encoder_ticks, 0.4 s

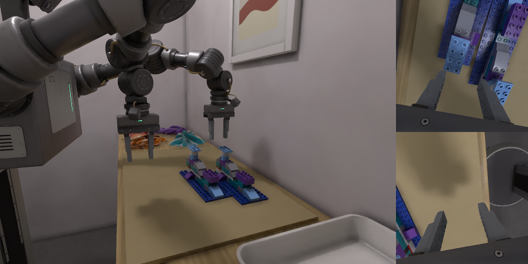R joints 118 14 -103 137 -66 14 114, 349 -105 166, 0 0 -100, -99 -16 0, 50. L joints 111 -11 -130 48 -70 44 -111, 644 42 175, 0 0 -100, -99 -16 0, 50. Torso joints 658. Base. Camera 362 -729 361, 24 95 -20, 97 -25 -1
3389,2207,877,3608,1296,2207,3346,50,3308,1922,572,2590,1253,2552,783,50,658,0,0,2048

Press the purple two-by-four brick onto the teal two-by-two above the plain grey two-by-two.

3389,2206,877,3608,1296,2208,3347,50,3315,1951,599,2636,1250,2518,795,50,658,0,0,2048
